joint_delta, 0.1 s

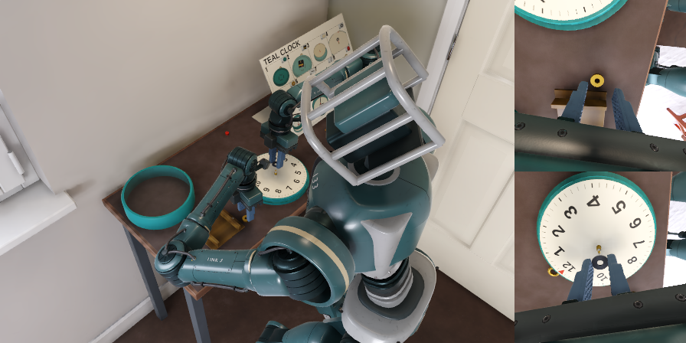R joints 91 55 -99 122 -91 76 169, 375 -178 78, -1 12 -99, -98 20 3, 22. L joints 62 17 -75 110 67 -103 157, 352 9 45, -1 -1 -100, -94 33 1, 36. Torso joints 334. Base. Camera -155 643 1093, 40 -55 -74, -81 -58 -1

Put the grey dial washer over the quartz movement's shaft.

R489498494497487491500497 B500500500
